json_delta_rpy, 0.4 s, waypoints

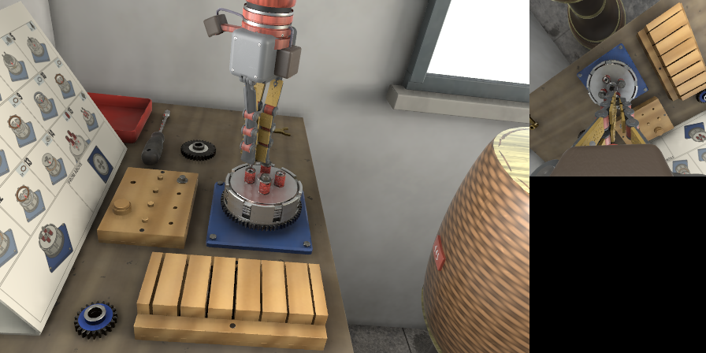R 526 18 949, 0 0 -100, 30 95 0, 6. Base. Camera 432 551 1256, 11 -83 -55, -97 -20 12

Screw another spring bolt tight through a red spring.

{"arm": {"position": {"x": -0.7, "y": 0.6, "z": -5.1}, "grip": 0.00}, "base": {"forward": -0.1, "left": -0.1, "turn_left": 0.0}}
